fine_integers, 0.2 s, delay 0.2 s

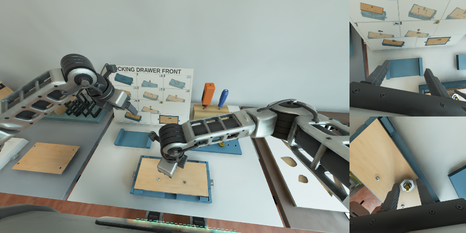R 263 26 71, 0 0 -100, 93 -36 0, 39. L 426 234 197, 33 -10 -94, -29 -96 0, 80. Base. Camera 117 7 533, 65 6 -76, 9 -100 0
26335,2647,7137,25884,17759,64,3869,42625,23385,19651,30106,-4453,5361,7952,0,0,0

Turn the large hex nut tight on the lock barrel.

26337,2644,7137,15909,27067,77,3869,42625,23371,19666,30106,-4453,5361,7952,2,2,1
